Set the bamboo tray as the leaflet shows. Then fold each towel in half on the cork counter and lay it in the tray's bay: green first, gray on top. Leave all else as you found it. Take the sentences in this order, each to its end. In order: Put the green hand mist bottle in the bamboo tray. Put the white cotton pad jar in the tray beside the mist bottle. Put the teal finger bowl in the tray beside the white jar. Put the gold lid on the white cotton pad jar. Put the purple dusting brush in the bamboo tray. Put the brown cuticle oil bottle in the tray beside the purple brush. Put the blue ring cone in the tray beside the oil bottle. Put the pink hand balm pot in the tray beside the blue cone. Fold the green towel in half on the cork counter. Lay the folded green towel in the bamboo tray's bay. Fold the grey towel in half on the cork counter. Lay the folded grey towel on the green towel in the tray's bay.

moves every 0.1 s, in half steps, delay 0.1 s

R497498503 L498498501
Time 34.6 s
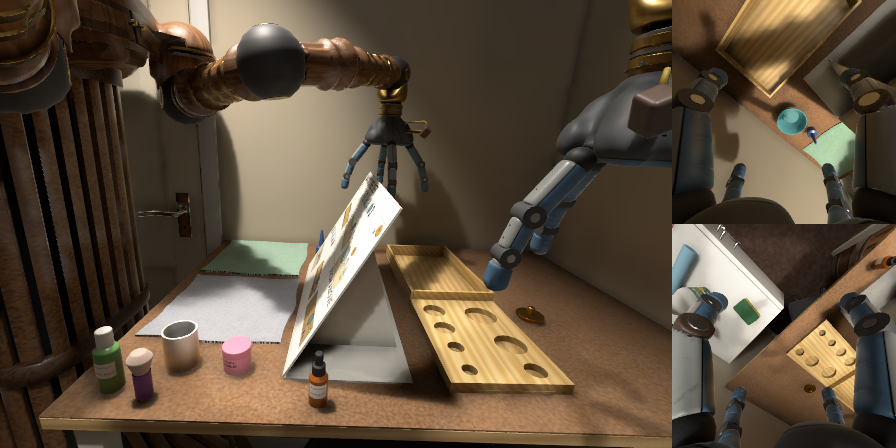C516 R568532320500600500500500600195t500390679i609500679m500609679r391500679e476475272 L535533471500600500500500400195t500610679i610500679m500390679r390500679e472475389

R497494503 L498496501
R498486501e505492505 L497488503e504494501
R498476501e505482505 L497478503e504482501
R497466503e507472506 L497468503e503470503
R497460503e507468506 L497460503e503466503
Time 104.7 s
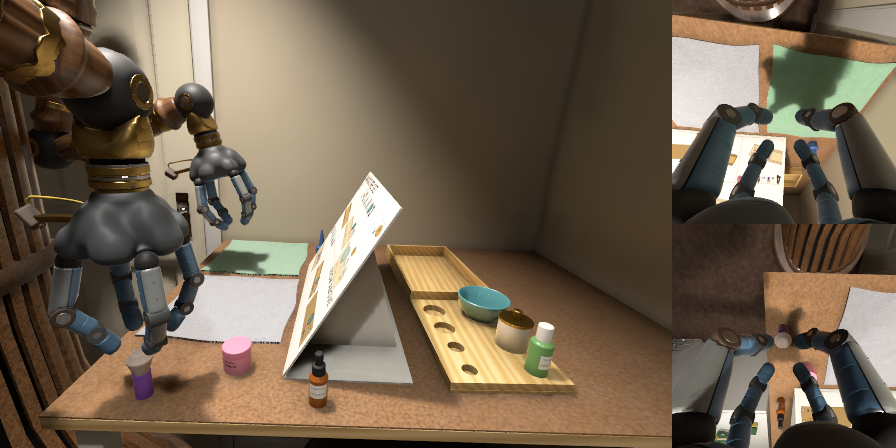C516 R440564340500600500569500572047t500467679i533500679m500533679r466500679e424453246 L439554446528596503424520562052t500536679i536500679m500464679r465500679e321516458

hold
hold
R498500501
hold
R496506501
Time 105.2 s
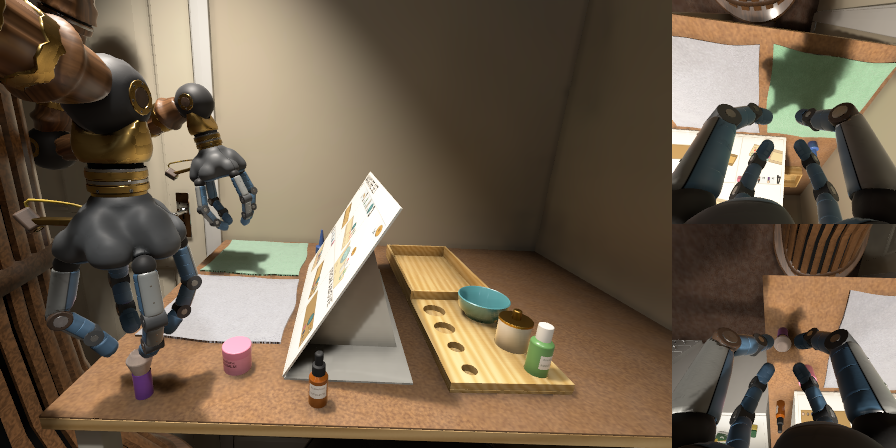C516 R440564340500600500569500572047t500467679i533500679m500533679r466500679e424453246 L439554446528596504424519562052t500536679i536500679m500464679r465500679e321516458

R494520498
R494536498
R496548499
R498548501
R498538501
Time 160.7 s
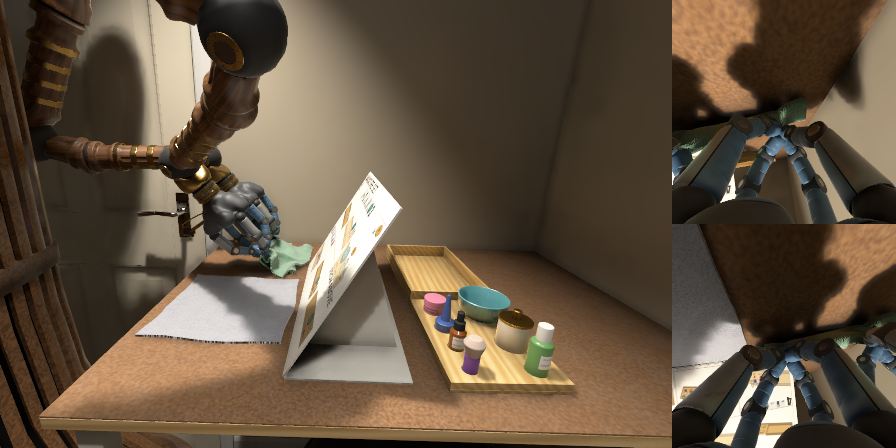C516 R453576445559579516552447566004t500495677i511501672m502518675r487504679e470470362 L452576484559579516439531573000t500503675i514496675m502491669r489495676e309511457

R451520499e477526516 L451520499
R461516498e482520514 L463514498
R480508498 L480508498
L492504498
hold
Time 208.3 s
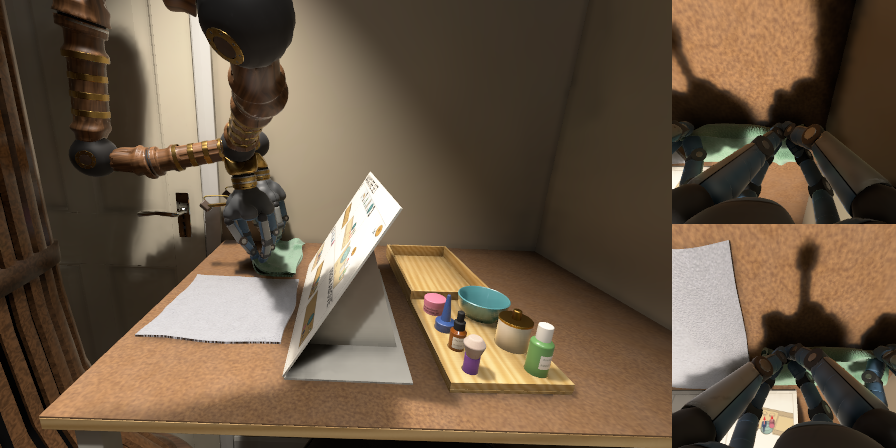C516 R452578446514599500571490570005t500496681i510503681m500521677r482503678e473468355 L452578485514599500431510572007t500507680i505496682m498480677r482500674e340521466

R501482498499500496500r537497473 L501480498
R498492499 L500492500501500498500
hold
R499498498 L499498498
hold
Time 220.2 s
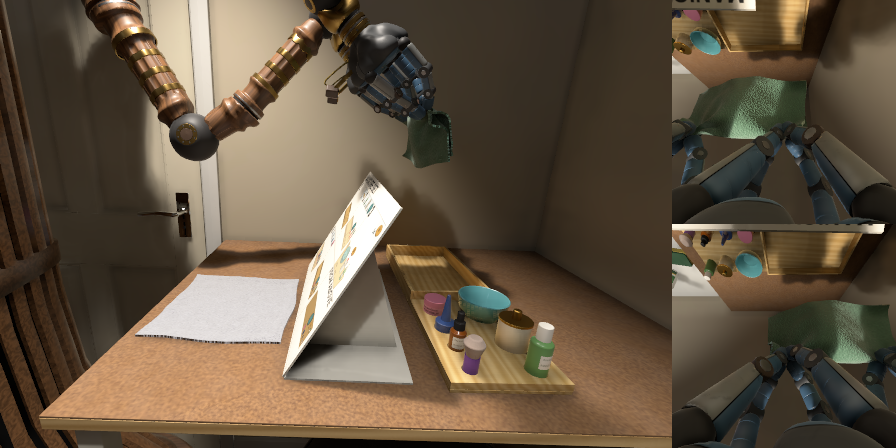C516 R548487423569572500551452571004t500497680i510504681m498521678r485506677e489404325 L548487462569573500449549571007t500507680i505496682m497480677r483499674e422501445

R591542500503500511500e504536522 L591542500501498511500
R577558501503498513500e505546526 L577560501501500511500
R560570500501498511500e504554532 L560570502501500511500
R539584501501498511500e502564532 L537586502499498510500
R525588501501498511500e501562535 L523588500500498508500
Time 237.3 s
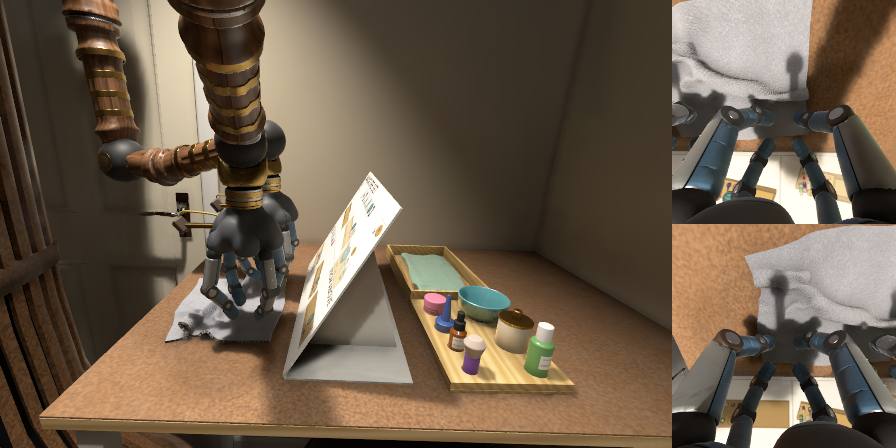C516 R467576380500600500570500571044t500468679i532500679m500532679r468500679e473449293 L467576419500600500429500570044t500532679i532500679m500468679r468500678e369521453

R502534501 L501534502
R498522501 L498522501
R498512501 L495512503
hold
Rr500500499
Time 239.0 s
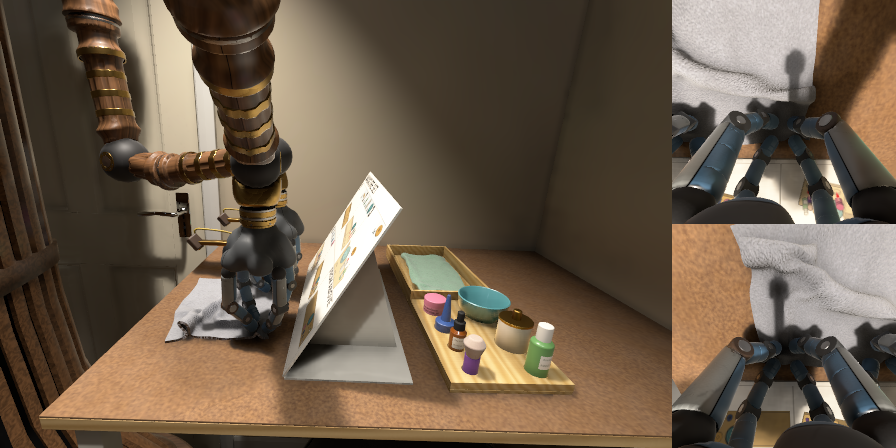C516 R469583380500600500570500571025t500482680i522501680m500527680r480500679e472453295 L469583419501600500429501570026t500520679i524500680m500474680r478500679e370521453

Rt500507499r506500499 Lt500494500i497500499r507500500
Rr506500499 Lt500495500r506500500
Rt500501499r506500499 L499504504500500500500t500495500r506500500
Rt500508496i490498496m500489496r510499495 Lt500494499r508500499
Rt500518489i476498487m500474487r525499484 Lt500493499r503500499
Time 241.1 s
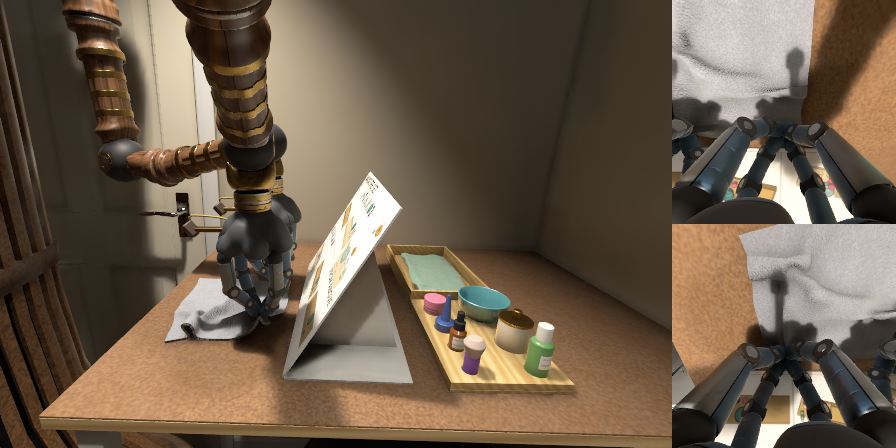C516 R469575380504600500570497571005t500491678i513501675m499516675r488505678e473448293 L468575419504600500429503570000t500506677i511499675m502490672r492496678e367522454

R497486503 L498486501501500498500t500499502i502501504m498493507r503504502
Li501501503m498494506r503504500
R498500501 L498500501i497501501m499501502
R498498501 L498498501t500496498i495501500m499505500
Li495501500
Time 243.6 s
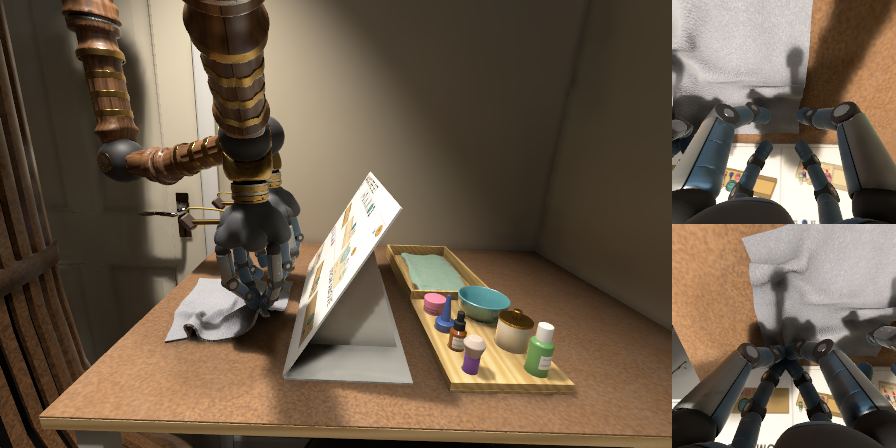C516 R469573380505600500570497571005t500491678i513501676m499516675r488505678e473447293 L468574419505600500429504570057t500538679i538499679m501462679r462500679e367522454

R508526502500500506500 L513534491500500508500
R508528502501500504500 L508540494
R503520503 L501534498500500500500
R498510501 L498520501
R496504501 L495510503
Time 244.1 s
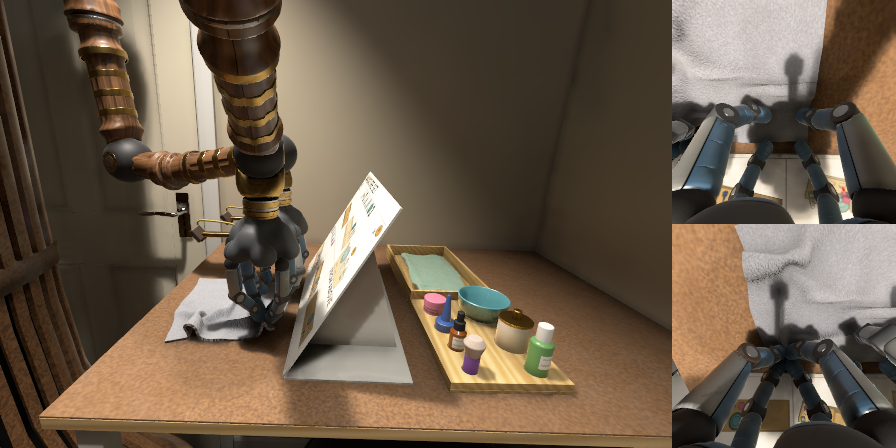C516 R471580380500600500570500571005t500491678i513501676m499516675r488505678e473450294 L471583416500600500429500570056t500537679i538500679m500462679r462500679e372521451

hold
L497504503t500501500r500501500
Li499501500m501501500
hold
Lt500496500i495501500m500504500r505501500
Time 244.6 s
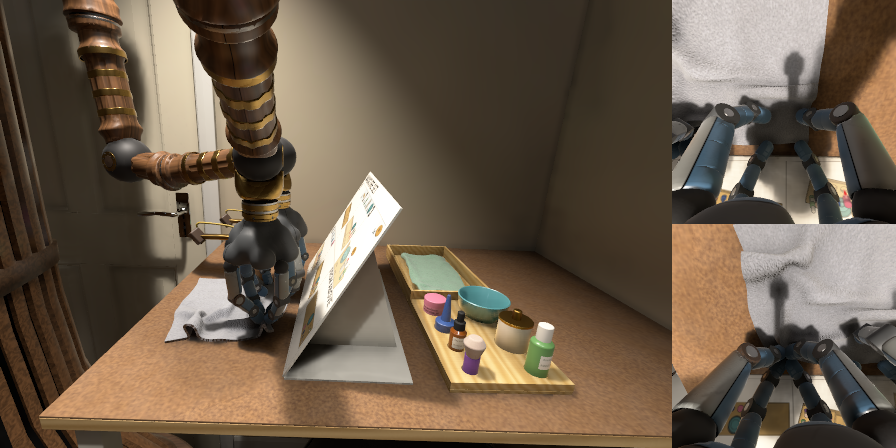C516 R471581380500600500570500571005t500491678i513501676m499516675r488505678e473451294 L471583416500600500429500570055t500537679i538500679m500462679r462500679e372521451

Lm500505500
Lt500495500i494500500r506500500
Lt500495500i494500500m500505500r506500500
Lt500495500i494500500m500505500r506500500
Lt500495500i493500499m500505500r506500499
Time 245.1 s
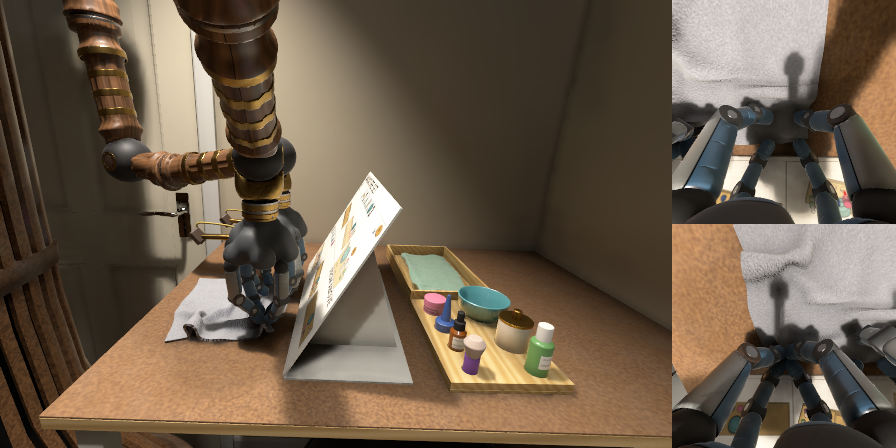C516 R470581380500600500570500571005t500491678i513501676m499516675r488505678e473451294 L470583416500600500429500570047t500533679i534500679m500466679r467500679e372521451

Lt500495500i493500499m500506500r507500499
Lt500495500i493500500m500506500r506500500
Lt500494500i494500500m500506500r505500500
Lt500494500i494500500m500506500r505500500
Lt500494499i492500499m500506499r506500499
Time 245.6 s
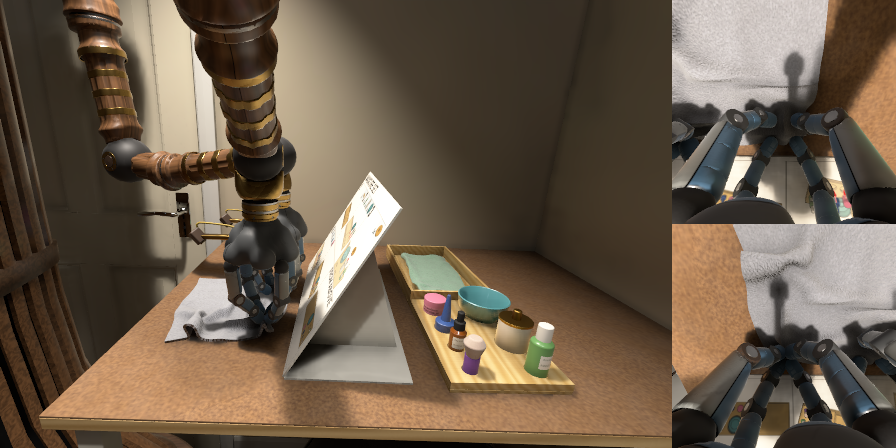C516 R471581380500600500570500571005t500491678i514501676m499516675r488505678e473451294 L470583416500600500429500570034t500526679i527500680m500473680r475500679e372521451

Lt500493499i492500499m500507499r506500500
Lt500494499i492500498m500507499r506500499
Lt500495500i498500499r506500500
Lt500495500m500506500r507500499
Lt500495500m500507499r504500499
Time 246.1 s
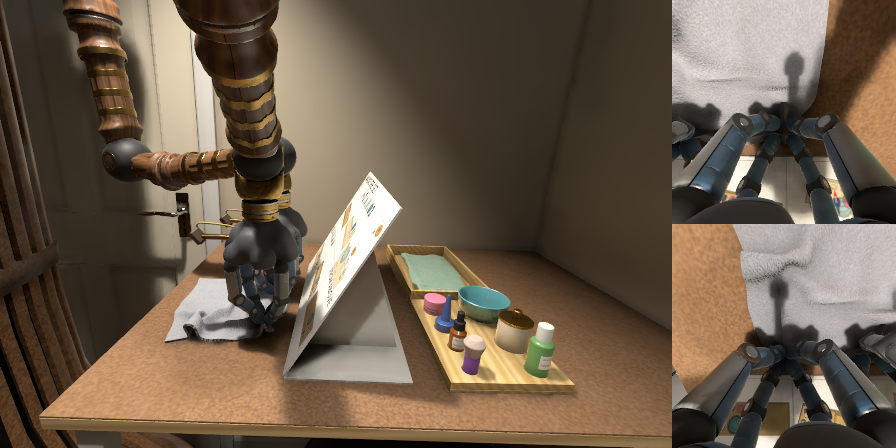C516 R471581380500600500570499571005t500491678i514501676m500516675r488505678e473451294 L471583416500600500429500570019t500518679i520500680m500480680r481500680e372521451

Lt500494499m499505499r502500498
Lt500493499m499502498
Lt500495497i494500497m499508496r508500496
Lt500486491i479500488m499524486r524500487
Lt500477484i466501478m499536476r537501476
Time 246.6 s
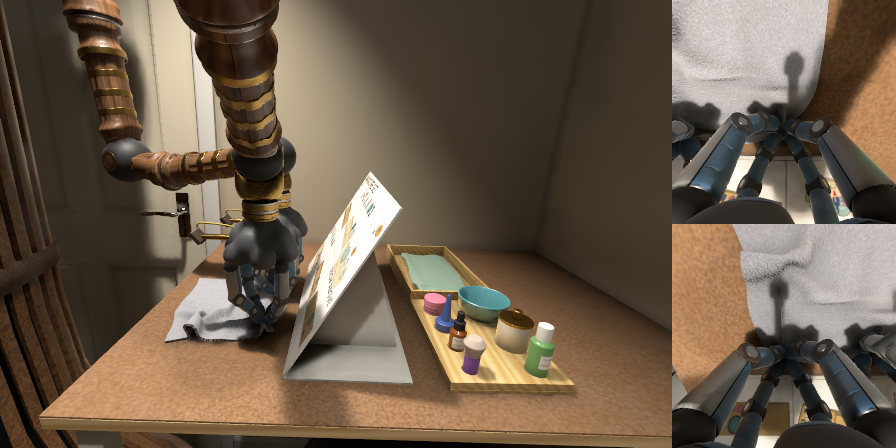C516 R471581380500600500570499571005t500491678i514501676m500516675r488505678e473451294 L471583416500600500429500570011t500513680i521499679m501482680r482499679e372521451

Lt500474481i463500473m499539470r541501470
Li464500474m499538471
Lr539500471
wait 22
R497486503499500498500 L496486501499500498500
R495474503499500496500 L496468501499500496500
R495468503500500494500e505482495 L493460502500500494500
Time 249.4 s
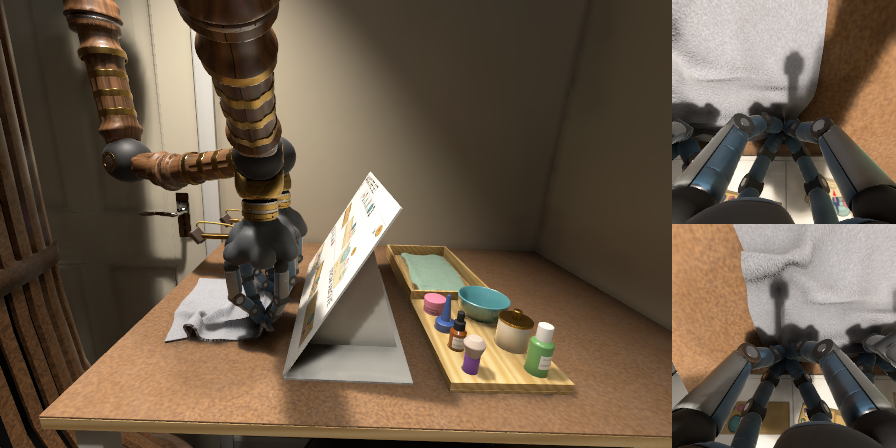C516 R471579380502600500570499571005t500491678i514501676m500516675r488505678e473450294 L470581416501600500429501570006t500512678i517500677m501487678r485500678e371521452

R496468501500500492500e507480498 L493458502500500494500
R496470501500500494500 L496460501500500494500
R495476503499500496500 L498466501502500494500
R499486502 L498482501
L498494501
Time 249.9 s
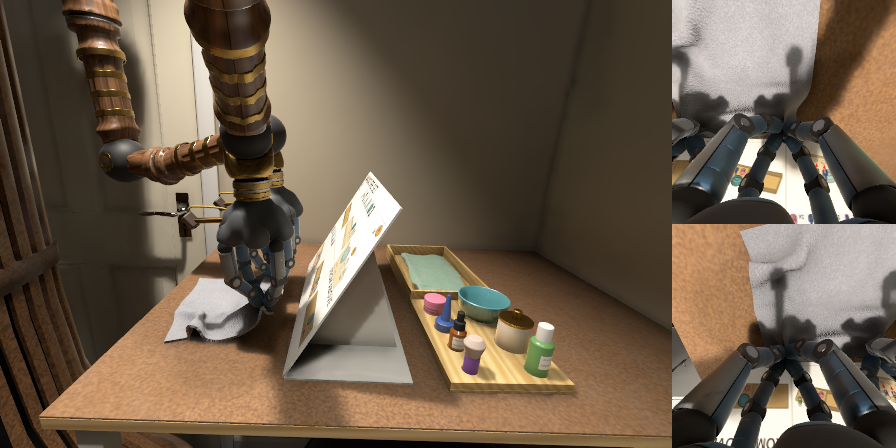C516 R470571380507600500570495571005t500491678i514501676m500516675r488505678e474446292 L470571416507600500429505570006t500512678i517500677m501487678r485500678e369522453

hold
hold
hold
R495498503
hold
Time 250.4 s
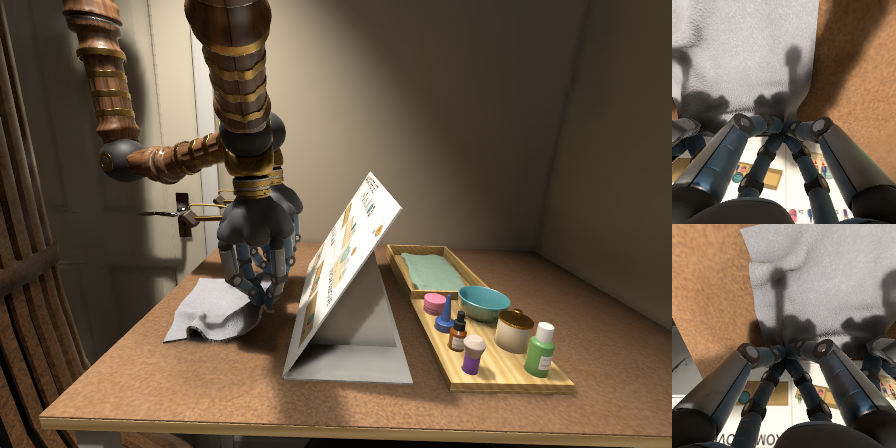C516 R470571380507600500570495571005t500491678i514501676m500516675r488505678e474446293 L470571416507600500429505570006t500512678i517500677m501487678r485500678e369522453

hold
hold
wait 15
R498480508500500494500 L498480508499500496500
R500458516501500490500 L500458516499500489500
R499434527500500484500 L499434527499500483500
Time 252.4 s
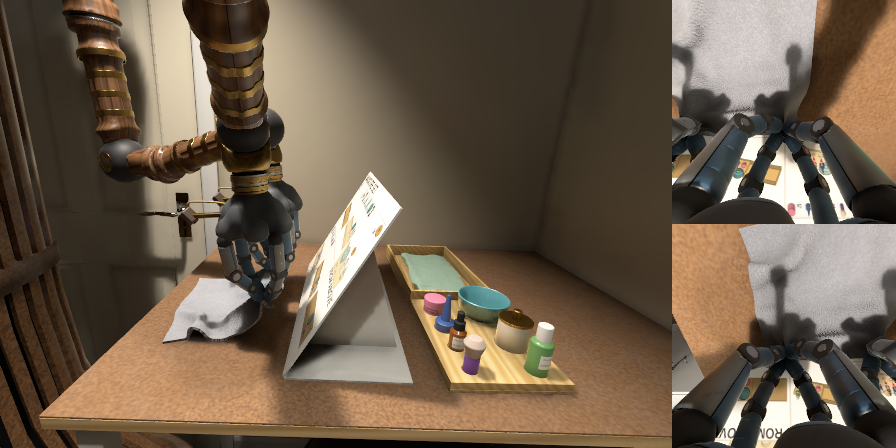C516 R471567382511599500570492571005t500491678i514501676m499516675r488505678e474445292 L470567418511599500429508570006t500512678i517500677m501487678r485500678e367522454

R497418534500500479500e519472520 L499418535500500479500m499537471
R497408541498500477500e525470530 L499408539500500477500
R501408540498500477500e523472536 L501408542500500477500
R505414541500500477500e522476539 L505414541500500479500
R507420541500500479500e523476544 L508422540502500480500t500475482
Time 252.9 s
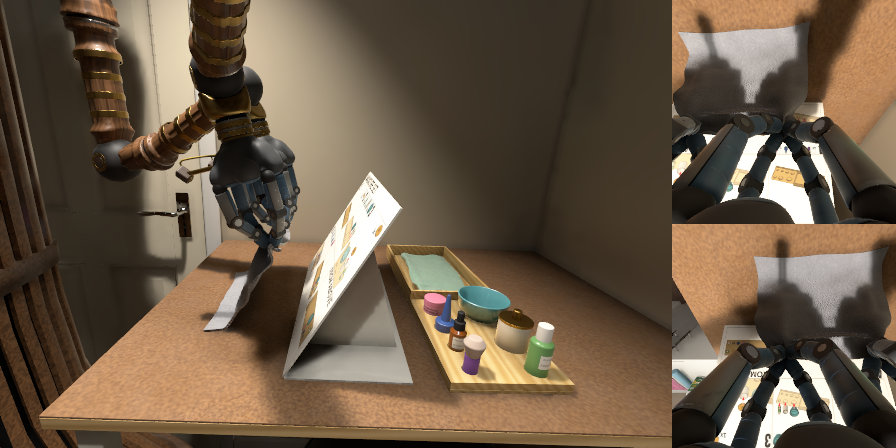C516 R471545390529596501567479571005t500491678i514501676m499516675r488505678e478439297 L471545427529596500432521570005t500512678i517500677m501486678r485500678e362522457

R508426540498500479500e523480550 L510428538501500482500
R507428541500500479500e522480554 L510428540501500482500
R509430544499500481500e522478554 L509430542501500482500
R509434542499500481500e520478555 L510434540499500481500
R507448533498500485500e514484546 L510448532500498484500
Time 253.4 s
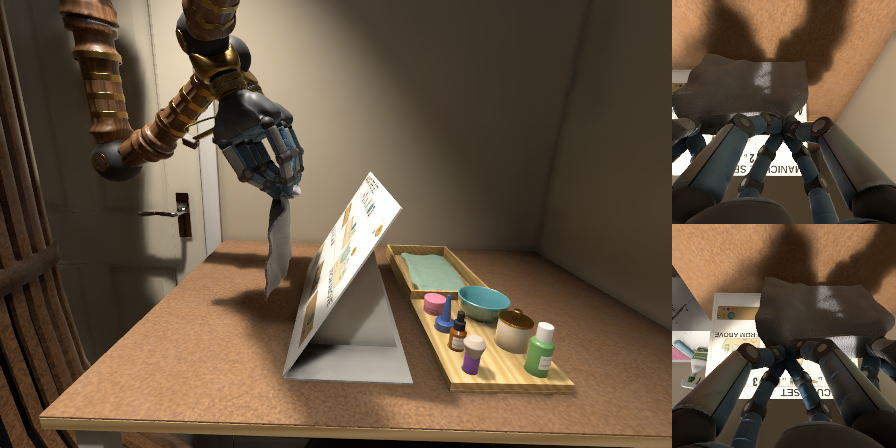C516 R475525402546589501562467571005t500491678i514501676m499516675r488505678e484432310 L475525438546589500437532570005t500511678i517500677m501486678r485500678e360522459

R504464522499502489500e510488532 L504464522501498490500
R501480511 L501482511
L499494502501500498500
R499500498501500498500
hold
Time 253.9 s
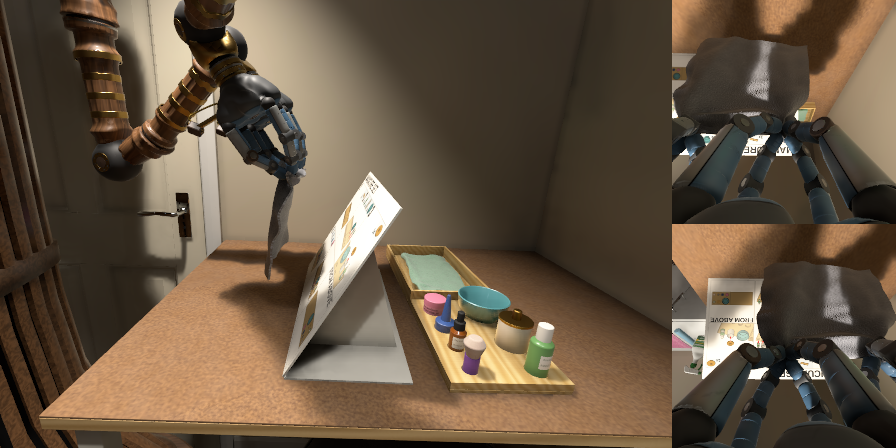C516 R476518406551586500560464571005t500491678i514501676m499516675r488505678e486430317 L476518442551586500439536570005t500511678i517500677m501486678r485500678e360522459

hold
hold
hold
hold
hold
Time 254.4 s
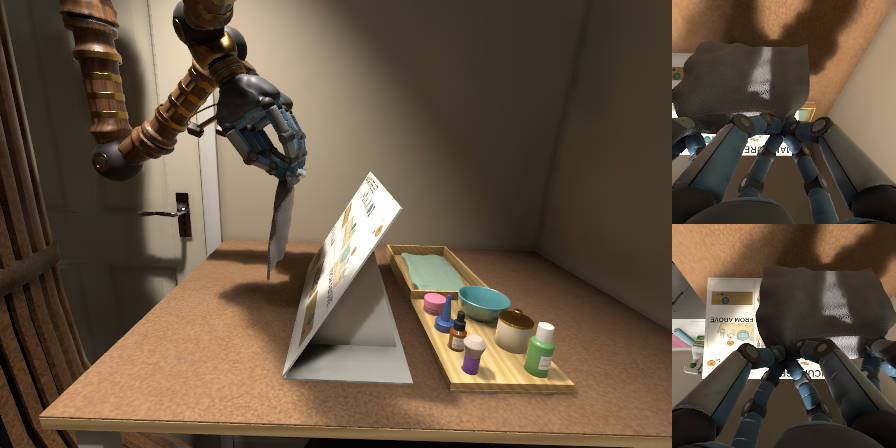C516 R476518406552586500560463571005t500491678i514501676m499516675r488505678e486430317 L476518442551586500439536570005t500511678i517500677m501486678r485500678e360522459

hold
hold
hold
hold
hold
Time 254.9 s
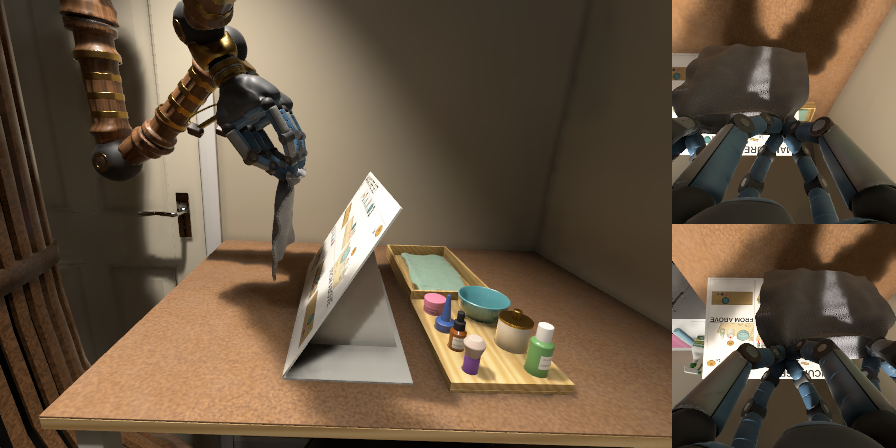C516 R476518406552586500560463571005t500491678i514501676m499516675r488505678e486430317 L476518442551586500439536570005t500511678i517500677m501486678r485500678e360522459

hold
hold
hold
hold
hold
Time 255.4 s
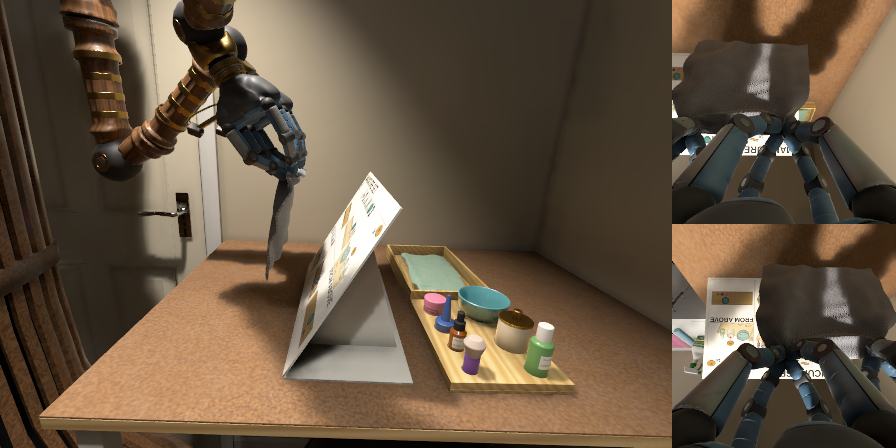C516 R476518406552586500560463571005t500491678i514501676m499516675r488505678e486430317 L476518442551586500439536570005t500511678i517500677m501486678r485500678e360522459

hold
hold
hold
hold
hold
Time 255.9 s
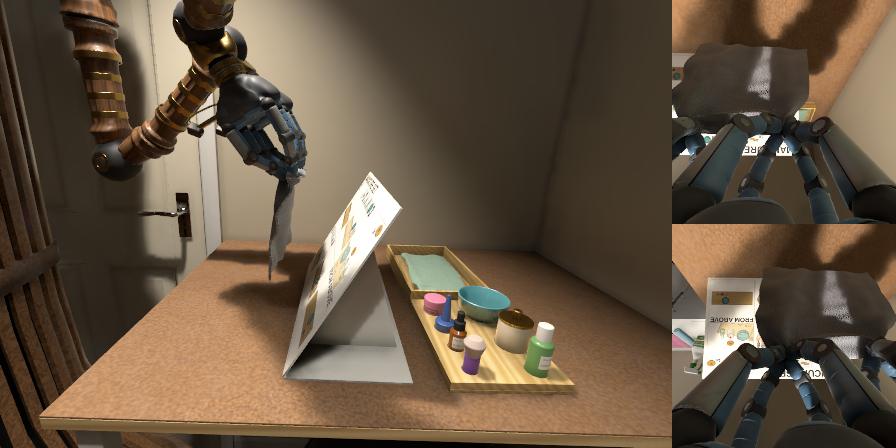C516 R476518406552586500560463571005t500491678i514501676m499516675r488505678e486430317 L476518442551586500439536570005t500511678i517500677m501486678r485500678e360522459

hold
hold
hold
hold
hold
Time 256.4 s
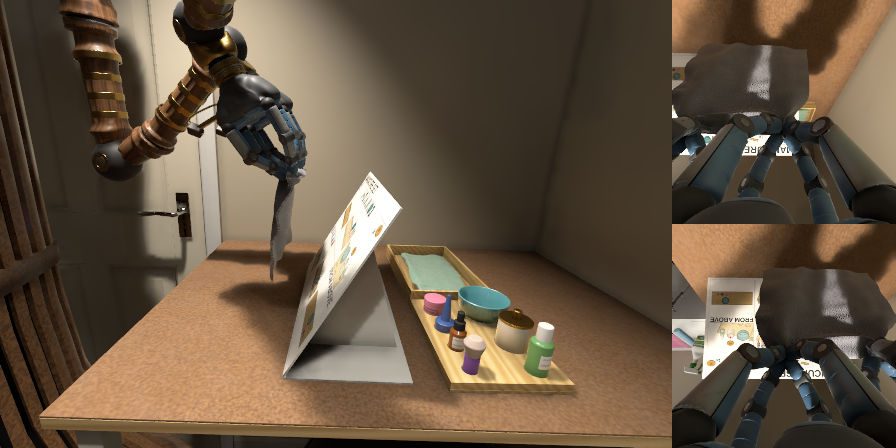C516 R476518406552586500560463571005t500491678i514501676m499516675r488505678e486430317 L476518442551586500439536570005t500511678i517500677m501486678r485500678e360522459

hold
hold
hold
hold
hold
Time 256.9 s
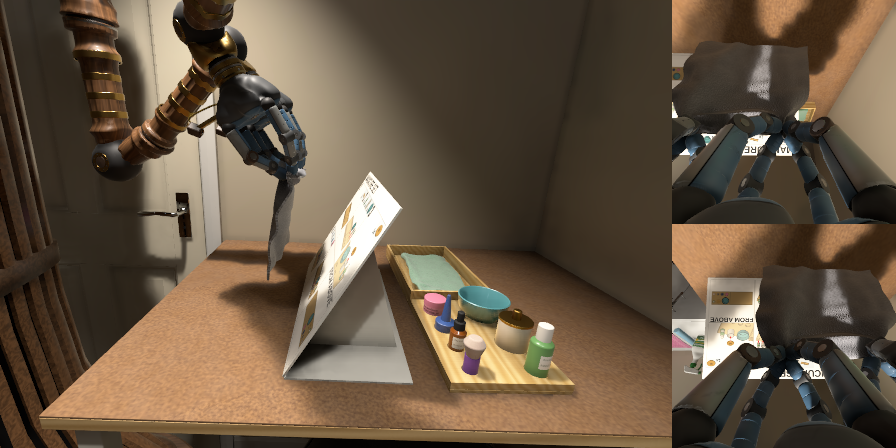C516 R476518406552586500560463571005t500491678i514501676m499516675r488505678e486430317 L476518442551586500439536570005t500511678i517500677m501486678r485500678e360522459

hold
hold
hold
hold
hold
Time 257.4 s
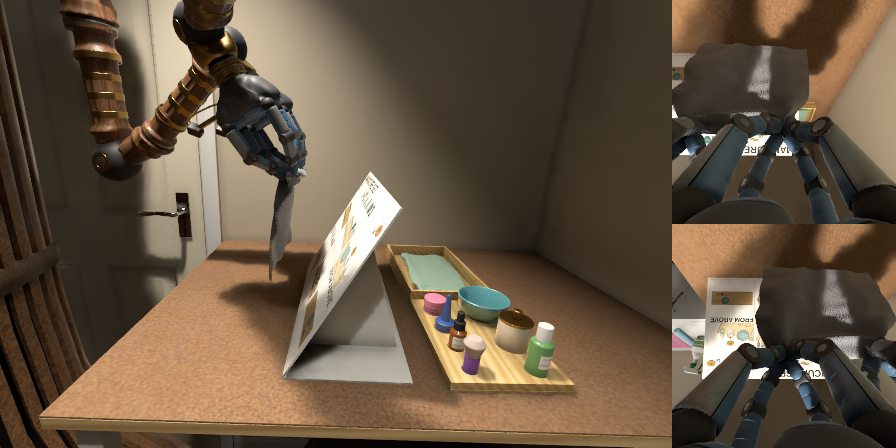C516 R476518406552586500560463571005t500491678i514501676m499516675r488505678e486430317 L476518442551586500439536570005t500511677i517500677m501486678r485500678e360522459

hold
hold
hold
hold
hold
hold
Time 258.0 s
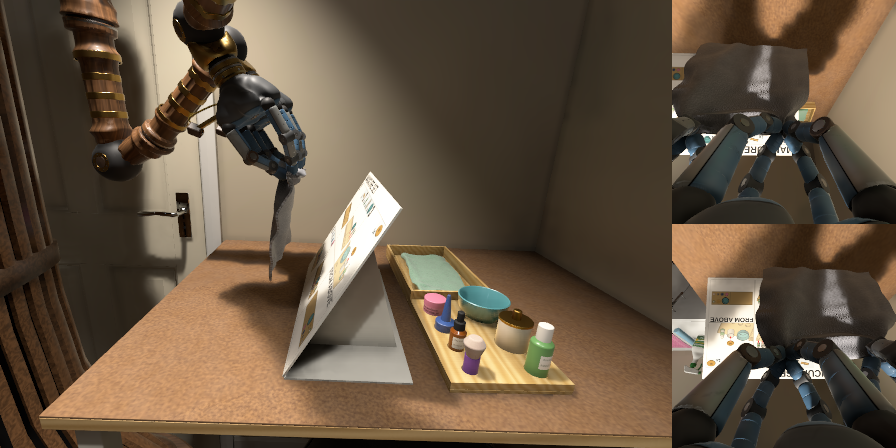C516 R476518406552586500560463571005t500491678i514501676m499516675r488505678e486430317 L476518442551586500439536570005t500511677i517500677m501486678r485500678e360522459

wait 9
R508514500 L506514500
R516528500499500502500 L516530500
R519538499 L519538499499500502500
R513540499501498504500 L513540499501500504500
R496546499500498506500e495518496 L498544499501500504500
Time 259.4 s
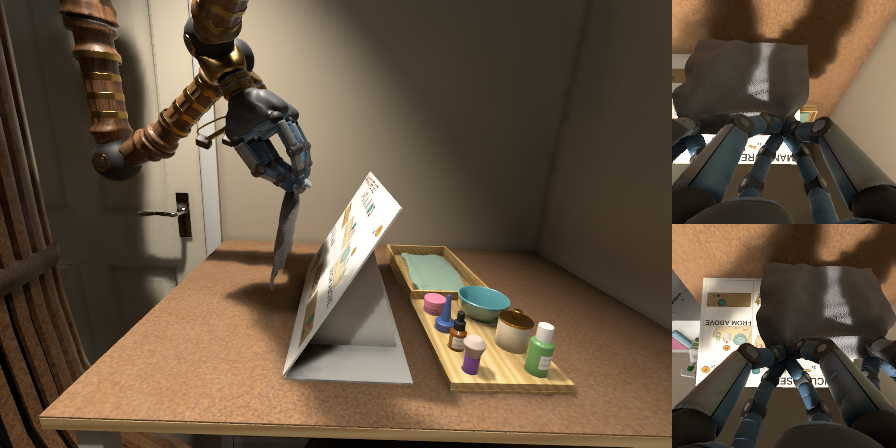C516 R480525406550586500561465571005t500491678i514501676m499516675r488505678e486432316 L480525442550587500438536570005t500511677i517500677m501486678r485500678e360522459

R482548499500500506500e495524503 L482548499500502506500
R470546502500500506500e495530505 L468548502500502506500
R462546502500500506500e493534504 L462546502500500506500
R454548502500500508500e492536506 L454548502500500508500
R450550501500500508500e490540506 L450550501500500508500
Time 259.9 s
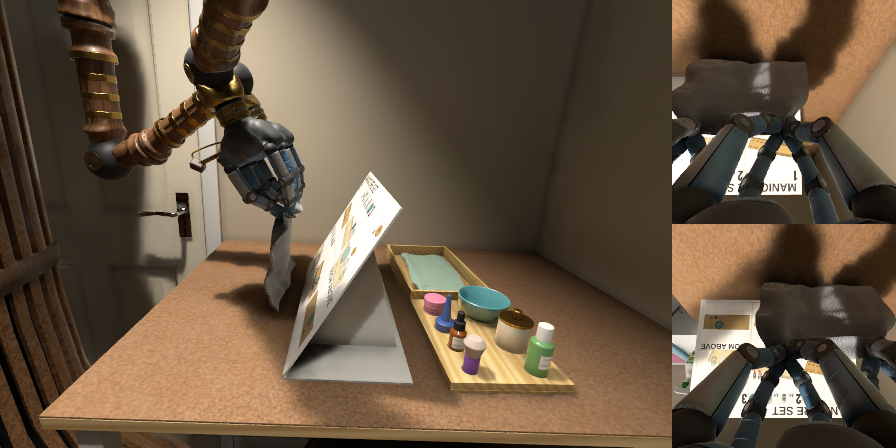C516 R472540406544590500563469571005t500491678i514501676m499516675r488505678e484442318 L472540442543590501436530571005t500511677i517500677m501486678r485500678e350522464

R448550500502500509500e488540507 L448550500500500508500
R446550500501500511500 L446550500499500510500
R448550500499500510500 L446552500499500512500
R448550500499500510500 L448552500499500512500
R448550500501500513500 L449550503499500510500
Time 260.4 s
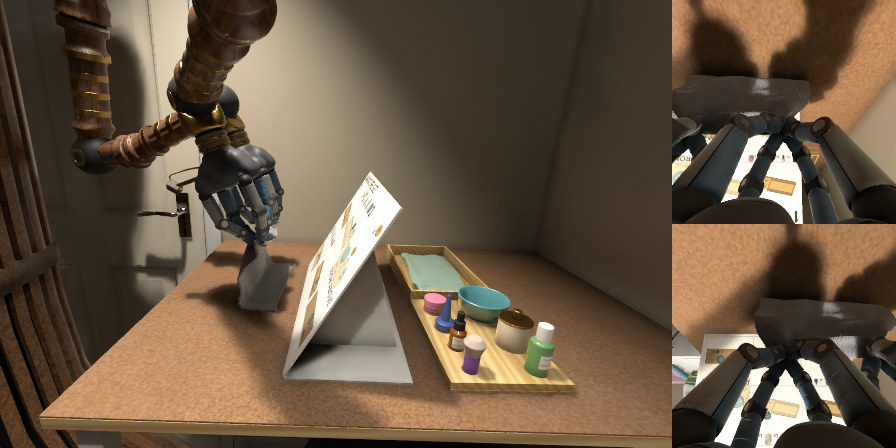C516 R459553406536593500565475571005t500491678i514501676m499516675r488505678e481451320 L459553441536593500433525570005t500511678i517500677m501486678r485500678e340520469

R451550499501500513500e487532503 L452548501499500510500
R461542499502500509500e490524506 L459542499501500511500e481494517
R469530500500500506500 L469530500e490496514
R484514500 L484516500499500504500e495498505
hold
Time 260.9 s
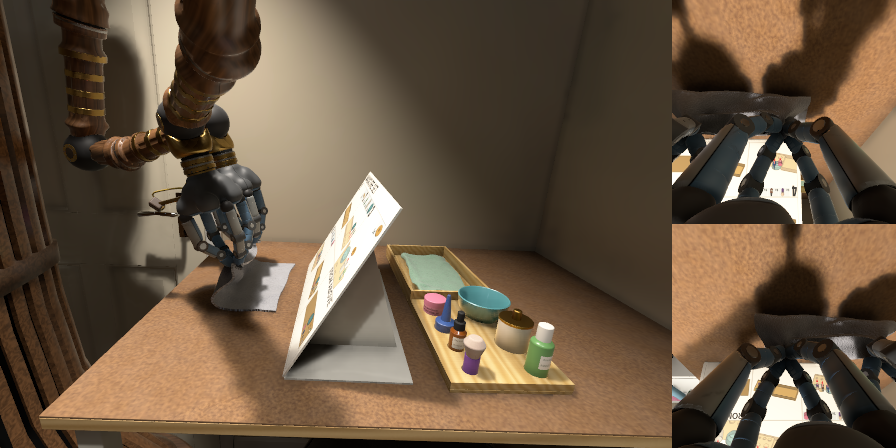C516 R449565405529596500567480571005t500491678i514501676m499516675r488505678e477461321 L448565442528596500431520570005t500511678i517500677m501486678r486500678e331518473

L498498499
hold
hold
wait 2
L499498498
hold
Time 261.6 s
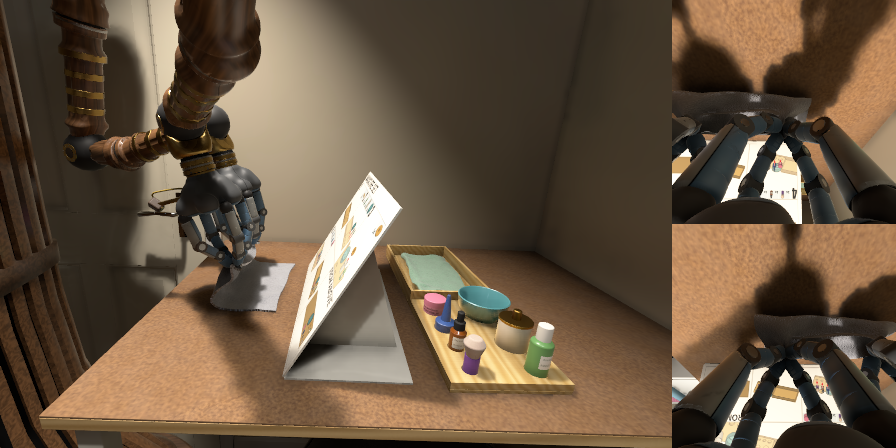C516 R449565405528596500567480571005t500491678i514501676m499516675r488505678e477461321 L448565442528596500431520570005t500511678i517500677m501486678r486500678e332518473

hold
hold
hold
hold
hold
hold
hold
hold
hold
hold
Ri468499476
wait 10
R515506500500500506500 L515506500501500504500
R534514499501500511500 L533514501501500511500
R548522499502500515500 L548522501500500515500
R552530498501500519500 L554530500501500519500
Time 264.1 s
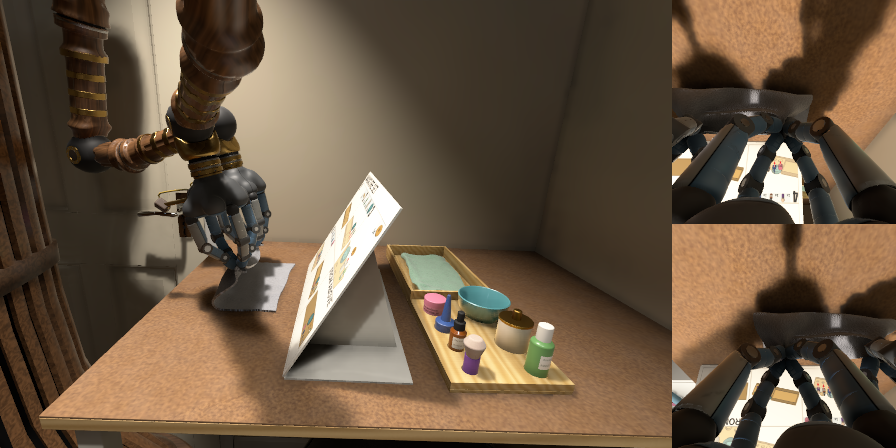C516 R452566406524597500568483571005t500491678i514501676m499516675r488505678e477459319 L452566442524597500431517570005t500511678i517500678m501486678r486500678e337520471

R548534499500500521500e504486487 L548536499500500521500
R540536499501500519500e504490495 L539536501501500519500
R525536501501500517500 L524534503500500515500
R510532501502500515500 L510532503501500513500
R502528501501498511500 L501530502501500511500
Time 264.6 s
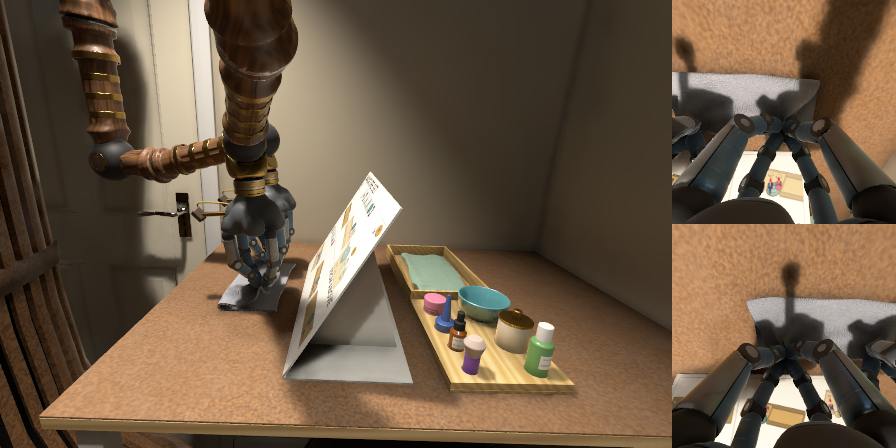C516 R464577406507600500570495571005t500491678i514501676m499516675r488505678e477457316 L464577442507600500429505570005t500511677i517500678m501486678r486500678e357522461

R500524500500500508500 L499524502500500508500
R498514501501500504500 L498514499
hold
hold
R498498499 L498498501
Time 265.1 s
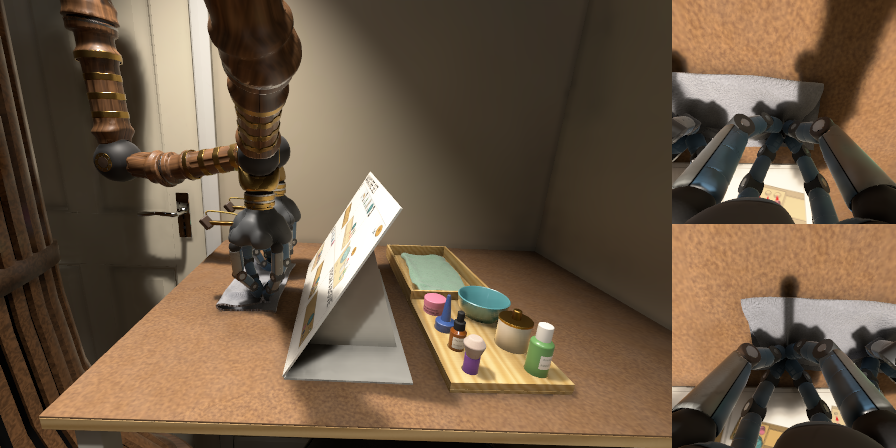C516 R464582406500600500570500571005t500491678i514501676m499516675r488505678e476460317 L464582442500600500429501570005t500511677i517500678m501486678r486500678e361522459

hold
hold
hold
L499502502
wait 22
Rt500522484i472499479m501474482r532495475 Lt500479485i468500477m499533475r534500475
R498500501500498500500t500505493i489499491m501490493r513495489 L498498501500498500500t500495493i486500489m499514488r515500488
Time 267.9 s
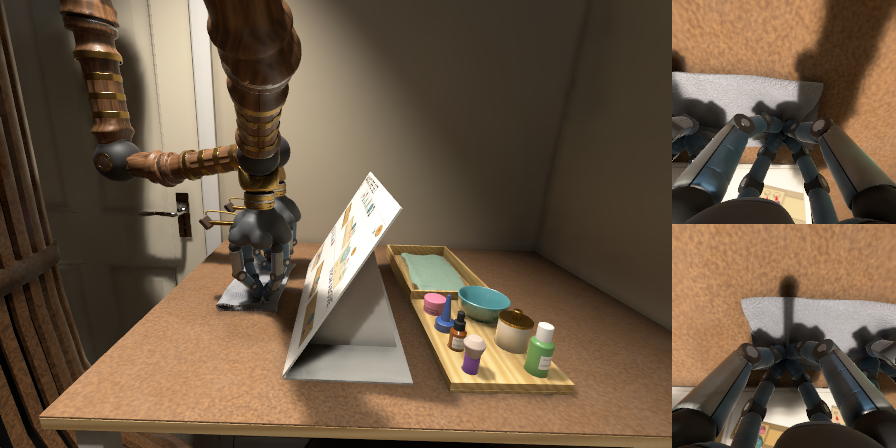C516 R464582406500600500570500571005t500491678i514501676m499516675r488505678e476459316 L464582442501600500429501570005t500511677i517500678m501486678r486500678e361522459

Rt500484500i510499501m501509502r489495499 Lt500514500i507500499m499491498r491500498
Rt500481501i517499503m501516504r481495501 Lt500520502i514499501m499483501r483500501
R498498499t500478502i519500503m500519505r479496502 Lt500521503i517499503m499480502r482499502
Rt500487502i512500503m500512504r485499503 Lt500512502i512499503m500484503r485499503
Rt500496500i504500501m500504501r495500501 Lt500505501i504500501m500494501r495500501
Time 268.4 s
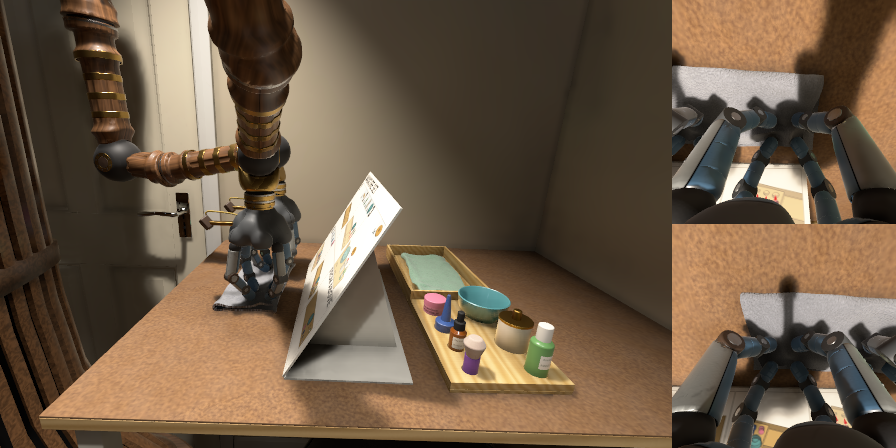C516 R464582406500600500569500572041t500469678i530500678m500530678r470500678e476459316 L464582443500600500428501569041t500531678i530500678m500470678r470500678e361522459

Rt500501500 Lt500502501m500500501
Rt500503499i497500498m500496498r503500499 Lt500498500i496500499m500504499r504500499
Rt500505498i492500497m500492497r507500497 Lt500493497i491500496m500510496r510500496
R498492499t500505498m500492497r507500497 L498492499t500490496i487500494m500513494r514500494
R499474498499500496500 L498474501501502496500t500493497i491500496m500509496r509500496
R488458497500502494500t500497501i505500502m500505502r495500502e509478496 L486460504500502494500t500498500i497500500m500502500r503500500
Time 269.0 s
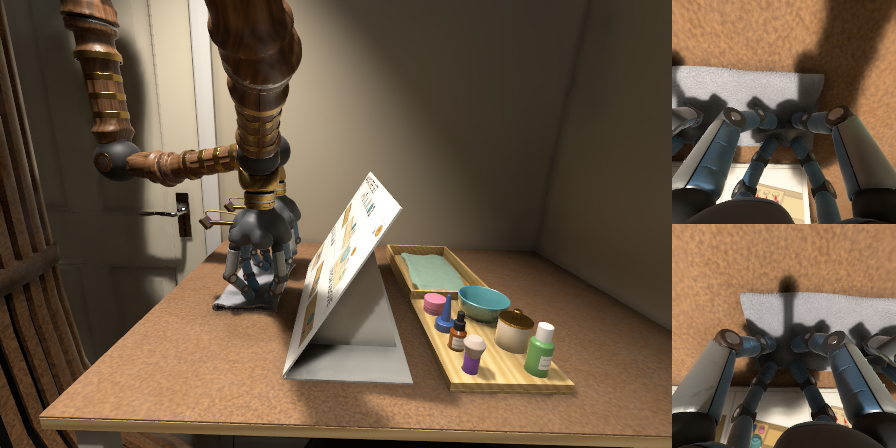C516 R464581406500600500569499572033t500472677i526500676m500525676r474500676e477458316 L464581442501600500428501570029t500526676i522500674m500477675r477500675e361522459

R457452496498504491500t500496502m500507503r494500503 L459452505500504492500t500507503i511500505m500490505r490500505
R440458498498504491500t500496502 L445458505500504492500
R458478501 L462478504
Lt500502501
R500502500500500500500
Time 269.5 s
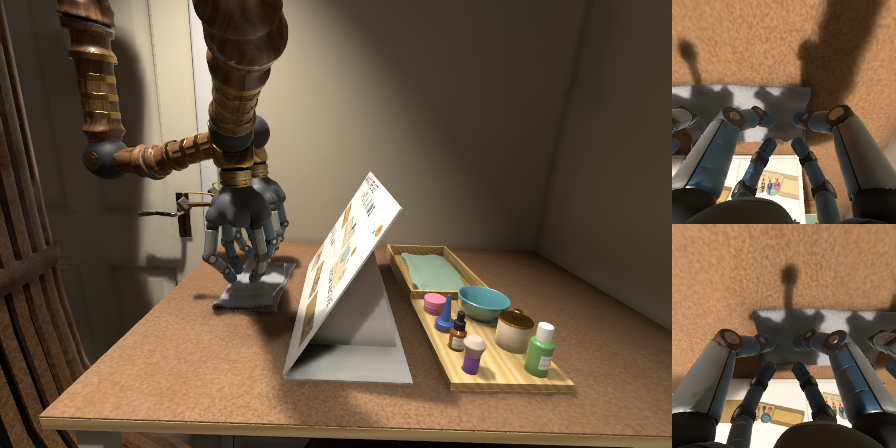C516 R455571405507600500571495570043t500469679i531500678m500531679r469500679e477457315 L456571443507600500430505571042t500531678i531500678m500469679r470500679e351522464

hold
L500498500
hold
hold
hold
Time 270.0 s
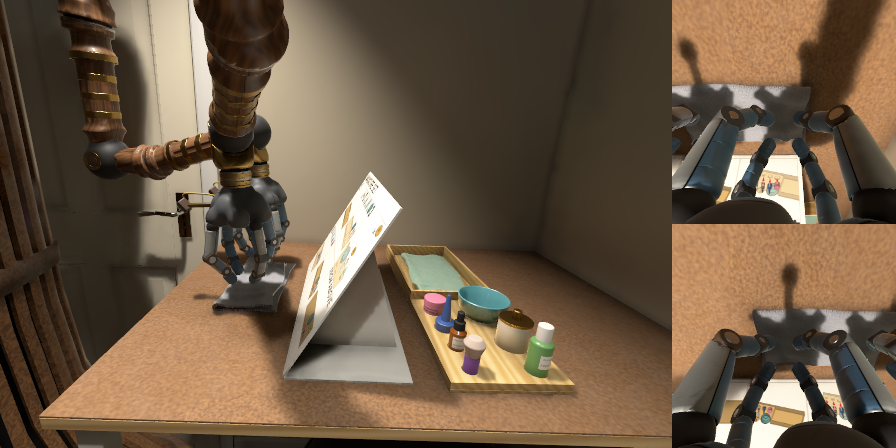C516 R456572405506600500571495570043t500469679i531500678m500531679r469500679e477457315 L457572443506600500430504571044t500532679i532500679m500468679r469500679e351522463

hold
R500500500
R496500499 L496500499
R484506498501500498500 L485506500501500498500
R469514498499502496500 L471514500
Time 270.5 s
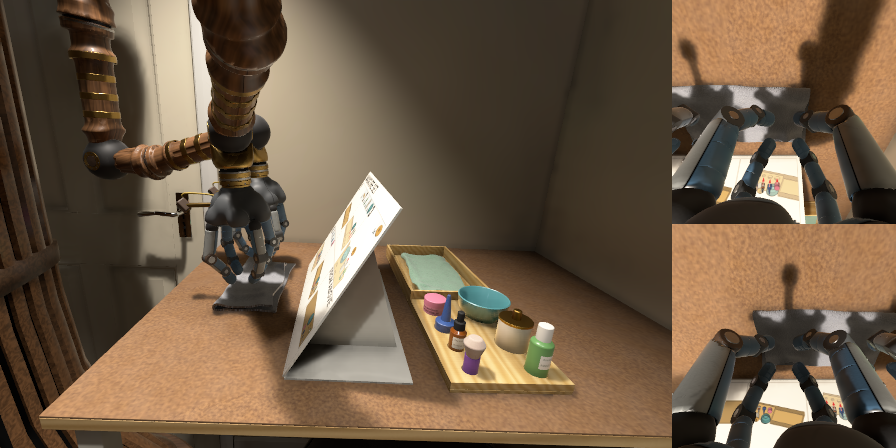C516 R456572405506600500571495570043t500469679i531500678m500531679r469500679e477457315 L456572443506600500430504571044t500532679i532500679m500468679r469500679e351522464

R455522498499502496500 L456522500499502496500
R449528496499502496500 L450528501500502494500
R459534497499502496500e487530511 L461534499500502494500
R480536498e491522510 L479538500
R494532498e492516506 L492532500
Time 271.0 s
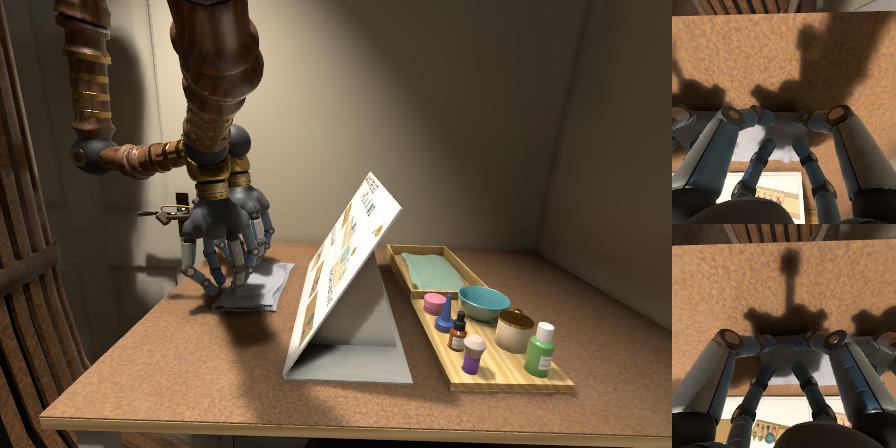C516 R445578404510599499572493569043t500469679i531500678m500531679r469500679e473465317 L446578443510599500431507572044t500532679i532500679m500468679r469500679e339520469

R500522500e495510503 L501520498
Re498504501 L501508498
R496502499 L498502499
Lr499499500
R498500499
